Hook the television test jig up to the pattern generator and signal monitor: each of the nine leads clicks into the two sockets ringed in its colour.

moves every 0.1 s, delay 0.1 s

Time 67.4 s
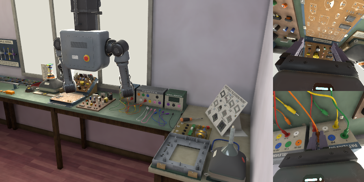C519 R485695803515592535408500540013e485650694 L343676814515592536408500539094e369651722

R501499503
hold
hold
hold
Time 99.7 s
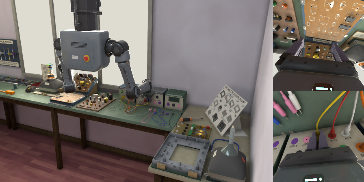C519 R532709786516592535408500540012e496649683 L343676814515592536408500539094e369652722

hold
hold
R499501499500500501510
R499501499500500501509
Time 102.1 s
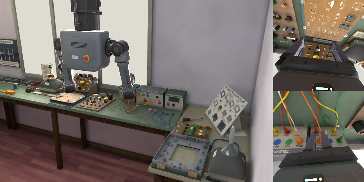C519 R482693796507592538401501516021e488651686 L343676814515592536408500539094e369652722

R478501506500496501500
R488500503
R497500501
hold
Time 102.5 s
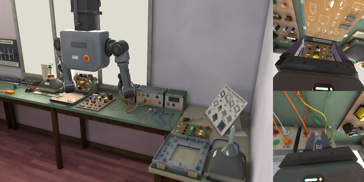C519 R473694798504592539401500511021e489650690 L343676814515592536408500539094e369652722

hold
R500500500500500500508
hold
R500500500
hold
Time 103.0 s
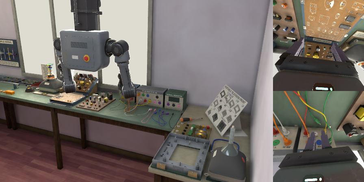C519 R473694798504592539401500511025e489650689 L343676814515592536408500539094e369652722

R500501500
R501505501502497500500e511498498
R501509502505494500500e519496495
R502514502508491500500e524495491
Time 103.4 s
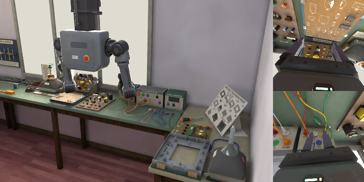C519 R473695798504592540400500509029e490650689 L343676814515592536408500539094e369652722

R501518502509489500500
R501520502507491500500
R501520503505494500500
R500521504
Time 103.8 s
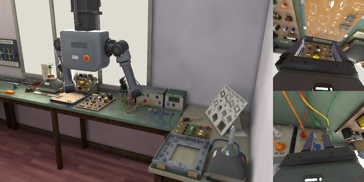C519 R474702799497587550400500495029e500648686 L343676814515592536408500539094e369652722

R501523504
R500522504
R500520503
R501517502
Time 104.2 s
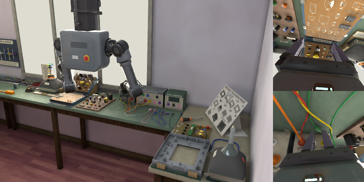C519 R474712801496585552400500493029e501647688 L343676814515592536408500539094e369652722

R500513502
R500507501
hold
hold
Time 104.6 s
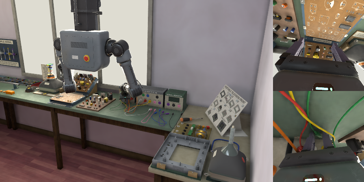C519 R474718802496585552400500493029e500647689 L343676814515592536408500539094e369652722

R500500500500500500471
hold
hold
hold
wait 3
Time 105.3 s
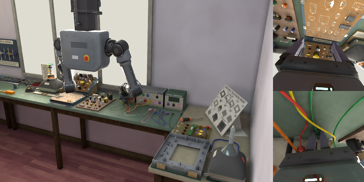C519 R474718802496585552400500493014e500647689 L343676814515592536408500539094e369652722

hold
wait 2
R500489499500501500500
R500476498500502500500
R500464498500504500500
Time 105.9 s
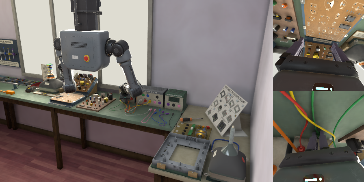C519 R474716801496585552400500494013e501647689 L343676814515592536408500539094e369652722

R500456498500505500500
R501457497500504500500
R505463496500504500500
R517474491500508500500
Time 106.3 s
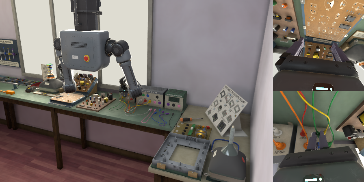C519 R474698800499585552400500500013e500648685 L343676814515592536408500539094e369652722

R529485485500511500500
R539494480500512499500e511496479
R545500478500513499500e512495477
R548502477500514500500e509495476
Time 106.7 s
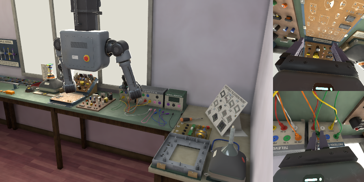C519 R486690794508585552401500514013e501648678 L343676814515592536408500539094e369652722

R546501478500514500500
R540502482500513500500
R533503488500511500500
R524507497500506500500
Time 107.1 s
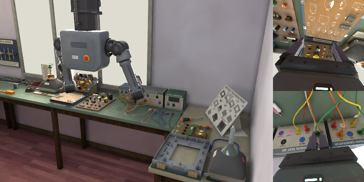C519 R506691785518585549406500535013e504646669 L343676814516592536408500539094e369651722

R516510505
R509508510
R505504511500500499500
R504502510
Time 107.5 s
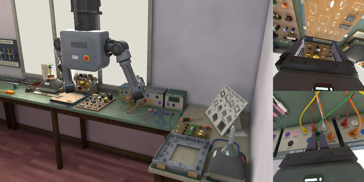C519 R514694786520585548408500540013e505646670 L343676814515592536408500539094e369651722

R504501509
R503499508
R504498507
R504498508
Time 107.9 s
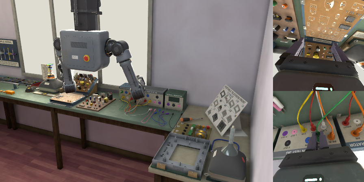C519 R515695789521586547408501539013e505646674 L343677814515592536408500539094e369651722

hold
hold
R502497503
R501498500
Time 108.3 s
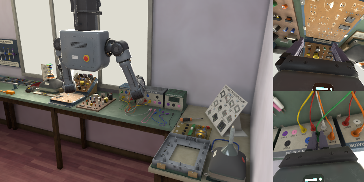C519 R515696789520586547408501539013e504646675 L343677813515592535408500539094e369651722

R500498499
R500499500
hold
hold
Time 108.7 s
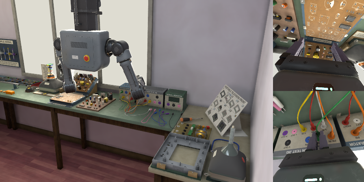C519 R515695789521585548408500540013e505646673 L343676814515592536408500539094e369651722

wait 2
R501500501
R501500502
R501500503
hold
